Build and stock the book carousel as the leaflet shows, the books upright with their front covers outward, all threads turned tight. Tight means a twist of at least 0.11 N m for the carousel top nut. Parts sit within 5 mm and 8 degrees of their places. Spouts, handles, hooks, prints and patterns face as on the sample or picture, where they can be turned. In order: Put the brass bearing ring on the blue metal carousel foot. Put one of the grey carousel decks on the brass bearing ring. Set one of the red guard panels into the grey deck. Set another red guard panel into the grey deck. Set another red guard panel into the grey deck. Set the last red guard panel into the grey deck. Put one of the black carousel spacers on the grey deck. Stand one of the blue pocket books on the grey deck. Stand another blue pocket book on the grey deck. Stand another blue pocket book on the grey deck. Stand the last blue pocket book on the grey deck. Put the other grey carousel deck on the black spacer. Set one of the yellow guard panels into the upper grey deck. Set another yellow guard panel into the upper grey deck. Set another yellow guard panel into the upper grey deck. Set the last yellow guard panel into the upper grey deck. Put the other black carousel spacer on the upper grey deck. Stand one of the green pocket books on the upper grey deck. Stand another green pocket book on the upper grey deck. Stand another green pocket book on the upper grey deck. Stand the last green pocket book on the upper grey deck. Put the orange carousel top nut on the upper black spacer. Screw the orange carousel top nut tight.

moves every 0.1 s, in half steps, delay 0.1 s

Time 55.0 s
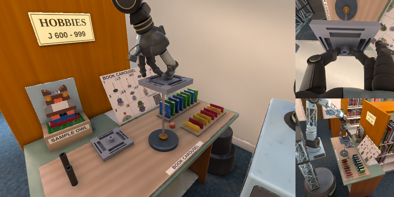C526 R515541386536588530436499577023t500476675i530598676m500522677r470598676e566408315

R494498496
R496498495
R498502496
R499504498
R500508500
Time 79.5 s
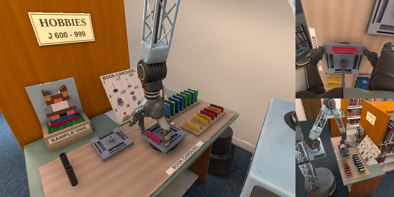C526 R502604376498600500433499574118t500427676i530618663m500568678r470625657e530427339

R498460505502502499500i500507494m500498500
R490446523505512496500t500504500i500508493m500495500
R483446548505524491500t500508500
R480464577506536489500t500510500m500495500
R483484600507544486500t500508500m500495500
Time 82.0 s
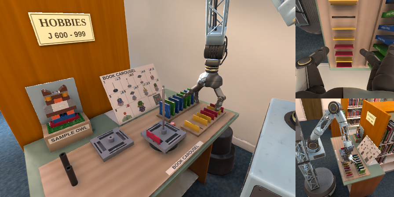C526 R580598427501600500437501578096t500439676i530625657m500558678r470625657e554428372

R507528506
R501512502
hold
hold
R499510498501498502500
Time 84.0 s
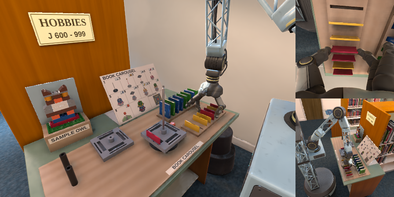C526 R582609428500600500434500575078t500447676i530614666m500548678r470614666e558435387

R503434477499486503500i500492505r500492505e505454438
R498434453497462503500i500492505r500492505
R484440429493440503500i500492505r500492505
R462444423491426504500t500517498i500493504r500492504
R443446430491422504500
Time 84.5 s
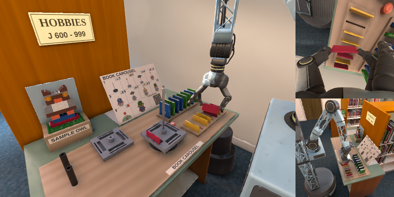C526 R580593417497600497414499551078t500447676i530602673m500548678r470602673e562423370

R431448438492420501500
R430452436493420499500i500498500r500496501
R433456432495420498500e509470421
R434458430496422500500i500498501e516472424
R431458431498428501500i500497501e524474427
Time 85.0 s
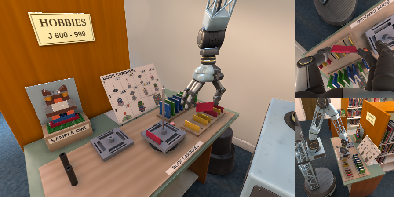C526 R563581400502600491402500482078t500447676i530597675m500548678r470594676e567413349

R425458433498436501500e528478432
R417460441500446500500
R411464446500456500500
R406478450501466502500
R407498454502474504500
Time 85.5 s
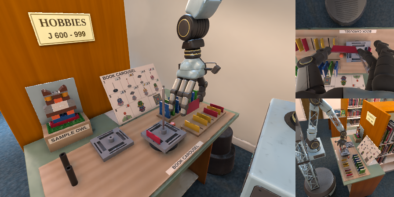C526 R542570384507600493423501436078t500447676i530594676m500549678r470594676e573407332

R422538458505486507500
R442574465506496508500
R466598475506504508500
R481600484506506508500
R494584492505506507500
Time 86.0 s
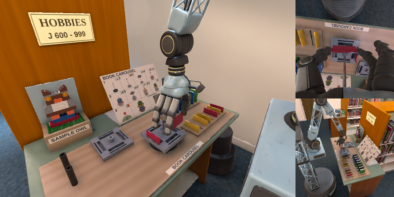C526 R527583376503600498429501430078t500447676i530594676m500549678r470594676e559411334

R501560497502506506500
R502532499
hold
hold
hold
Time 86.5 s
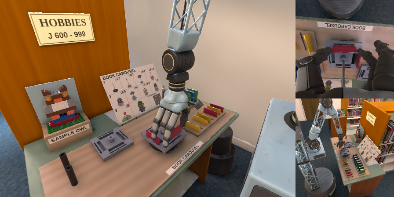C526 R526596374500600500426500432078t500447676i530594676m500549678r470594676e549417343

R501502502
hold
hold
R501504502
R501508502
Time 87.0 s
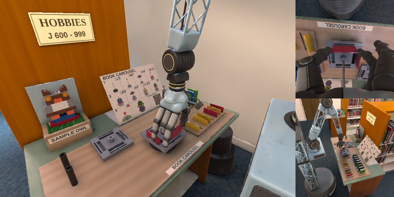C526 R526596375500600500426500432078t500447676i530594676m500549678r470594676e549417343

R501512502499500498500
R500510500
R498510501
R501512502
R501512502
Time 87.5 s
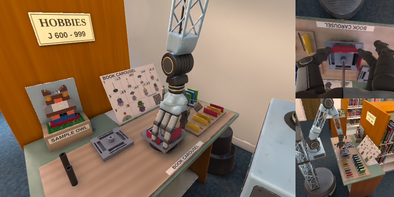C526 R526599375501600500426500432078t500447676i530594676m500549678r470594676e547419345

R500512500498500501500
R498510501
R500512500
R500512500
R500512500
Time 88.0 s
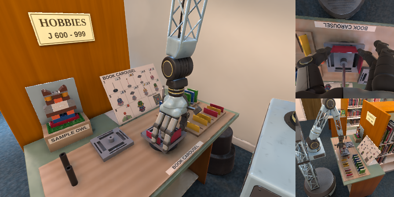C526 R526602375500600499426500433078t500447676i530594676m500549678r470594676e545421349

R500510500
R500510500
hold
hold
R500500500
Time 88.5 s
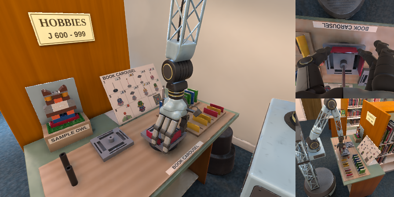C526 R526604375500600499426500432078t500447675i530594676m500549678r470594676e543423351

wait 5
Rt500510500m500484498
R500498500t500502500m500496500
Rt500499500m500501500
hold
Rm500501500
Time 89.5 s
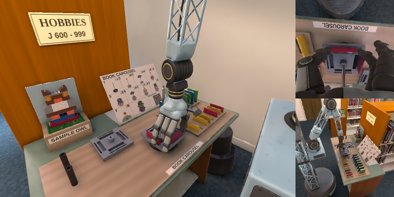C526 R526604375500600499426500432081t500446676i530594676m500550678r470594676e544422351

Rt500499500
Rt500494501i500504498m500504500r500504498
Rt500484501i500514493m500511500r500513493
Rt500479501i500517491m500517500r500517491
Rt500483500i500520487r500521488
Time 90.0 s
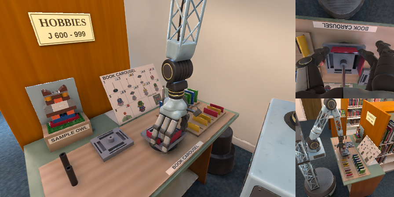C526 R526604375500600499426500432097t500437677i530602672m500557678r470601672e544423351

Rt500491499i500517488r500514491
Rr500512491
Rt500500499i500507494r500507494
R501492502i500504497
R501474502t500502500r500503498
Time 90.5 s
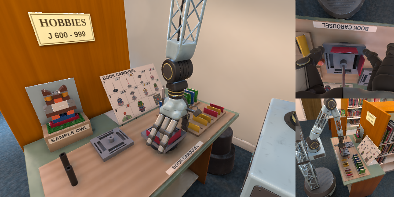C526 R526604375500600499426500432120t500425676i530622659m500568678r470623659e544423351

R502450499t500505500m500497500
R504426498498498496500t500508500m500495500
R505408502496498495500t500511500m500495500
R512400508495496493500t500510500m500495500
R529404518492498492500m500495500r500502498
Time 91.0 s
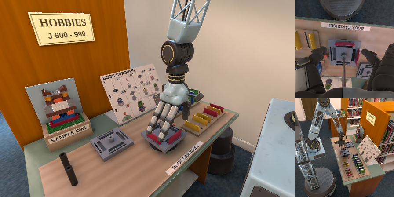C526 R526587375502600497427500432107t500434676i530625657m500564678r470623659e554414339

R553422530492506490500t500497500
R571450542492514492500t500501500i500498502m500489500r500499500
R585484549495522493500t500498500i500500499m500498500r500502498
R591510553496528495500t500503500e500504526
R588526557498532496500t500504500r500503497
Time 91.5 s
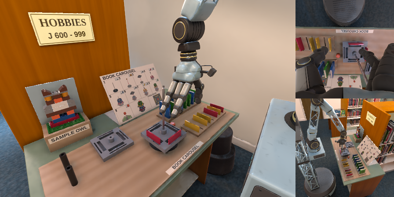C526 R543573384506599491420500439097t500435676i530623659m500556678r470620661e571408334

R585532560499534498500i500503497r500505496
R585532565502540499500i500503497
R582532568502544499500i500503497
R576528570502550499500r500504496
R573526574504556498500i500503497
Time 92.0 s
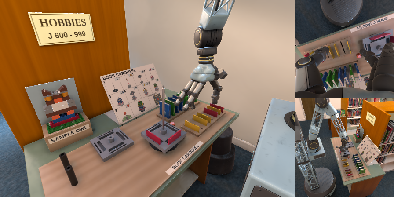C526 R564581401503599489404500470096t500439676i530619662m500558678r470623659e568412347

R573522578504560498500i500503497e492526564
R576522575504562500500i500503497r500504496e494528565
R576524570506562500500i500503497r500503497e501528565
R581526566506562498500i500504496
R582528563506562498500
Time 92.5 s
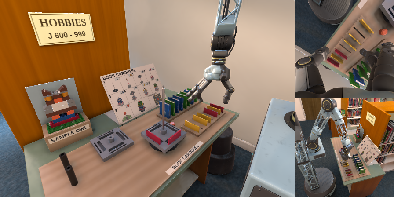C526 R582587418498600491402500519096t500439676i530616664m500558678r470622660e567419365

R578530568507560497500i500506495
R571530573507556495500r500503497
R556532579507550495500e489548567
R537540584507542495500i500505496e480554567
R520546574507530495500i500505496r500503497e480554562
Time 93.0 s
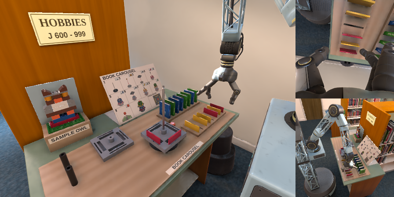C526 R602596438498600498427500569096t500439676i530618663m500558678r470620661e568429383

R507548549505516496500i500505496e490544549
R498538522i500504496r500503497e497530534
R496520506502500499500i500503497r500503497e502514514
R498506501r500503497e503502503
Rr500503497e502498499
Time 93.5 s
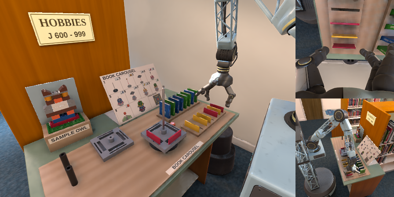C526 R604605447500600500435500576096t500439676i530624658m500558678r470617663e565439394

R497500499500500500500
Rr500505496
R500498500
R502502499
R501512497500498500500r500505496
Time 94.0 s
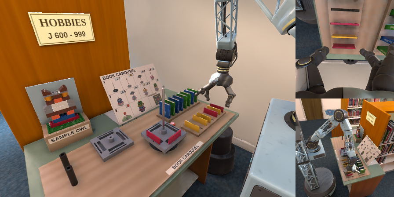C526 R604604447500600500435500576096t500439676i530624657m500558678r470620662e565439394

R498522496r500504496
R499524498
R499524498t500502500m500497500r500503497
R500522500t500506500m500493500
R500518500t500509500m500490500
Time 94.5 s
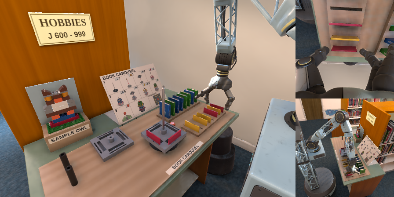C526 R604610447500600500435500576094t500440676i530624657m500557678r470620661e566442397

R500510500t500510500m500489500
Rt500508500m500495500
Rt500500499
Rt500505500i500496504m500488499r500501499
Rt500511499i500493506m500479497r500498502
Rt500515499i500493506m500476496r500494505
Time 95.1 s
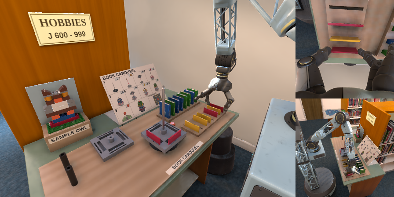C526 R604612447500600500435500576081t500446676i530624657m500550678r470620661e567443399

R500492500t500517498i500492506m500476496r500493506
R500476500i500492506m500476496r500492506
R498456496i500492506r500494504
R497440488500506500500i500492505r500495503
R489434474500516500500i500492505r500496503
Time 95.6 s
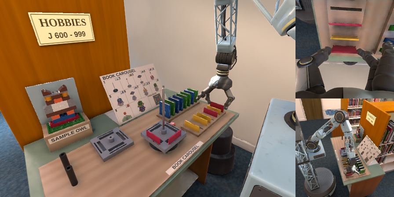C526 R604607447500600500435500576078t500447676i530612667m500548678r470611668e566440396

R472438453500532500500i500493504r500494503e462458429
R449450439498546501500i500492504e455458423
R424464441497550499500r500499500e470460426
R410474450497546499500i500494503r500506496e479466433
R403482464498542501500i500494503
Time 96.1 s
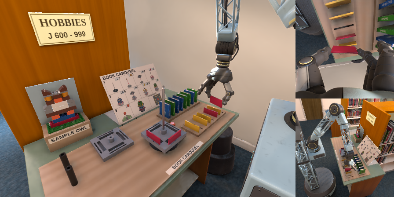C526 R594593435500600500460499592078t500447676i530600674m500548678r470599675e560428378

R399486470498540501500
R400490472498538501500
R402490471498538501500
R403492469498540501500
R402494467498542501500e436508440
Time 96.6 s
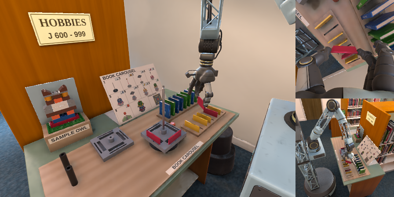C526 R571590428499600500491500600078t500447676i530595676m500548678r470603673e548425363

R404496466499542498500
R401496465499542498500
R399498466497542499500
R399500466498544501500
R399502466500542500500e438524434
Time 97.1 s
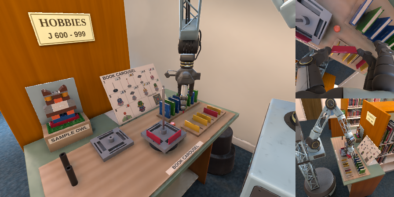C526 R543588418500600500532500595078t500447676i530595676m500548678r470603673e531428346

R398500462500540500500
R400502457499538498500
R405504453500536500500
R411512448500532500500
R420522448498528501500e461528447
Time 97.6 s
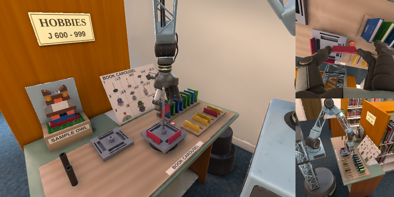C526 R517589408501600500564499577078t500447676i530595676m500548678r470603673e517434328

R444534463498518501500e464530470
R467538479501510502500e473526492
R488526492501504502500
hold
R502502499
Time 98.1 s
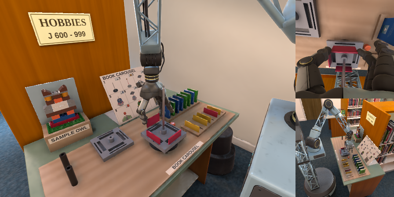C526 R504596400500600500575500567078t500447676i530595676m500548678r470603673e509441321

R503500501
hold
hold
hold
R501504502501500502500
R500508504
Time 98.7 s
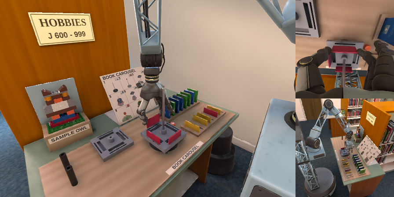C526 R504596400500600500575500567078t500447676i530595676m500548678r470603673e509441321

R500510504503500501500
R500508504503500501500
R501508502503500501500
R501510502
R500512500
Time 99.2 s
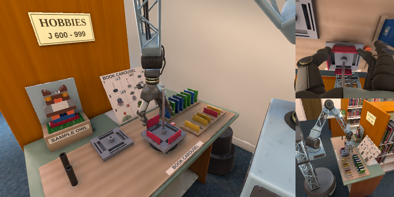C526 R504598401499600501575500567078t500447676i530595676m500548678r470603673e509442323

R500512500
R500510500
R501510502
R500510500
R500510500
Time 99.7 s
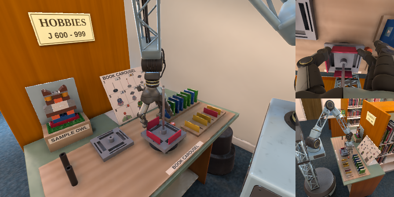C526 R504601401499600502575500567078t500447676i530595676m500548678r470603673e508443325

R500510500
R500510500
R500508500
hold
R500500500
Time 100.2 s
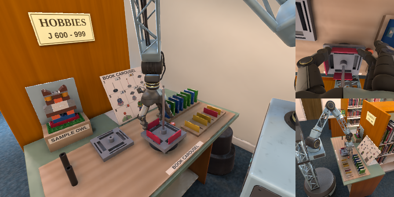C526 R504604401499600502575499567078t500447676i530595676m500548678r470603673e507444326

hold
hold
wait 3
R500498500t500513499m500480497r500504497
Rt500505500m500492500r500502499
Rt500499500m500500501r500501500
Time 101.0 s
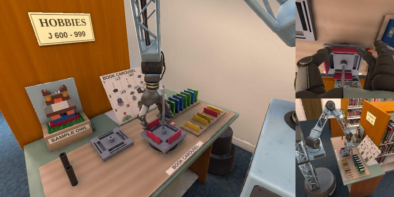C526 R504604401499600502575499567078t500447676i530595676m500548678r470603673e507444326

Rm500501500
Rt500499500
Rt500499500m500500499r500499500
Rt500497500i500504498m500503500r500502499
Rt500493500i500511494m500508500r500508495
Rt500490500i500517491m500512500r500515490
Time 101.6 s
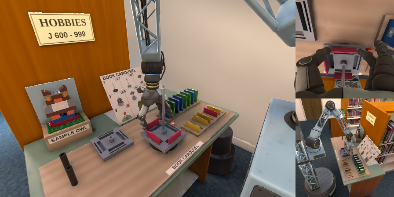C526 R504603401499600502575499567083t500444676i530595676m500551678r470603673e507444326

Rt500489500i500516490m500512500r500509493
Rt500489500i500516489m500511500r500512490
R503484501i500513490m500508500
R503462501t500501500i500511491m500499500r500512490
R519448514497512499500t500509500m500495500
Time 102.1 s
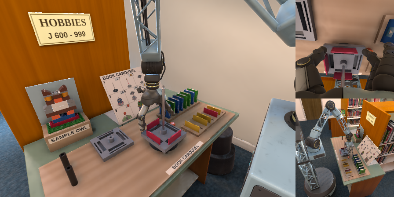C526 R504603401499600502575499567113t500431676i530619662m500567678r470615665e507444325

R541450531494526496500m500495500
R567470548493540494500t500505500m500495500e497506523
R589492552493550494500t500501500m500496500e490518543
R603506544497556497500e494516554
R608506538500556500500t500501500m500498500e505508554
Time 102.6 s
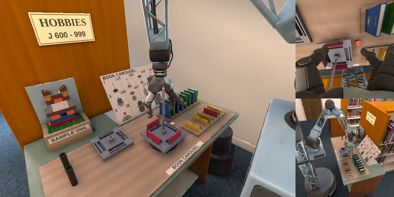C526 R517593409501600498589500545100t500438676i530625657m500561678r470623658e509442328

R611502534503556501500t500501500i500499501m500495500r500501499e509504553
R611502532502556499500t500499500i500500501m500499500e508508555
R608506536502556499500t500501500m500501500r500502498e506514562
R607510538502556499500m500502500
R607512540501556497500m500501500
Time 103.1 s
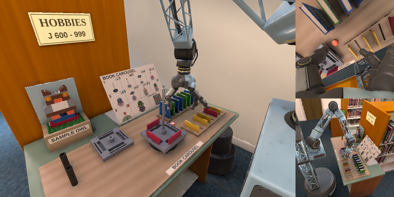C526 R545595418499600498600500496097t500438676i530625657m500558678r470623659e511444343

R607514538499556498500i500501499
R607512538499556498500t500501500e511534580
R609508539501556497500e514536581
R605510539502556499500e516536580
R600514537502554499500
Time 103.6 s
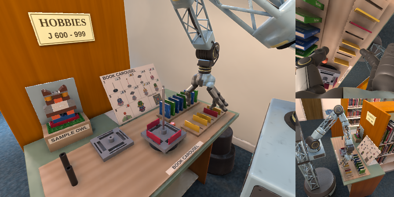C526 R573597428499600499585500448097t500439676i530623658m500558678r470623659e515451364

R577524529501540497500
R546534518499524498500
R518530506
R504516500502502499500
R500502500502500499500
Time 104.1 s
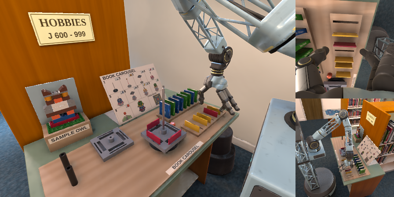C526 R590604434499600499565500424096t500439676i530623658m500558678r470623659e519460381

hold
hold
hold
hold
R500502500
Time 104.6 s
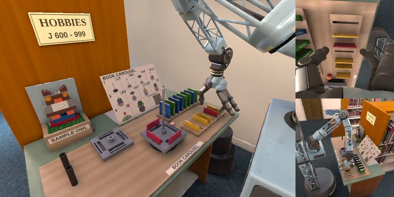C526 R590604434500600500565500424096t500439676i530623658m500558678r470623659e519460381

R502510499
R503518501
R503522501
R503524501t500501500m500498500r500502498
R502522499t500505500m500495500
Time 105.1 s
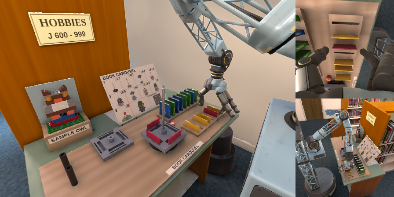C526 R590607434500600500565500424096t500439676i530623658m500558678r470623659e519462383

R500520500t500508500m500491500e493518509
R498512501t500511500m500489500e493514505
Rt500509500m500495500
R500500500t500499500m500499500
Rt500503500i500500499m500491500r500502498
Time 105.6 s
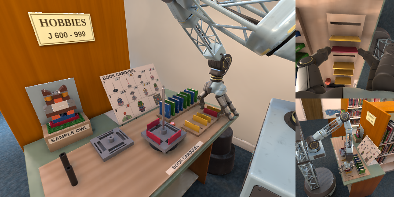C526 R590611434500600500565500424081t500447676i530623658m500551678r470622660e518465385

Rt500509499i500496503m500481498r500498502
Rt500515498i500493506m500475496r500494505
R500496500i500493506m500477496r500492506
R500482500t500517498i500494504m500476496r500492506
R499462498i500495504r500494504
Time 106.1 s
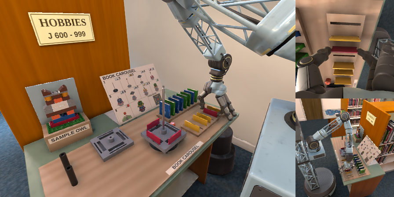C526 R590611434500600500565500424078t500447676i530615665m500548678r470615665e519465385

R491444493i500495503m500475496r500498501
R478436488i500494504e487458443
R449446471499498498500
R424462458i500495503r500504498
R408474449e460470397
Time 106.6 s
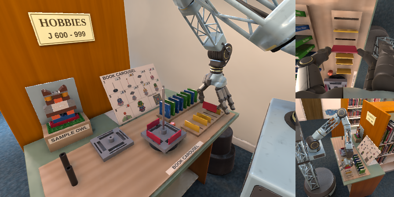C526 R585598431500600500565500424078t500447676i530606671m500548678r470604673e516455373

R406480446e462478397
R404486446e465482398
R406488446i500498501r500499500e470486400
R406492446e473490403
R404496444498498501500r500497501e478492405
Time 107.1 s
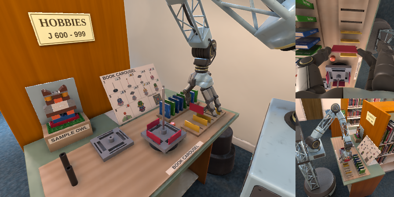C526 R561593418501600501566500425078t500447676i530603673m500548678r470607671e507449346

R404498446i500498501r500495503e484494407
R405496448r500494503e486496408
R407494447r500494503e489498409
R415498451e491500419
R441514466i500499500r500496502
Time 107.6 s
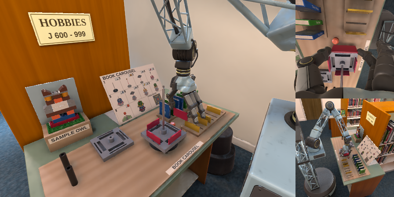C526 R536592404501600500566500425078t500447676i530600674m500548678r470600674e502448321

R469530482
R489526494i500498500r500497501
Ri500497501
Ri500496502r500498500
hold
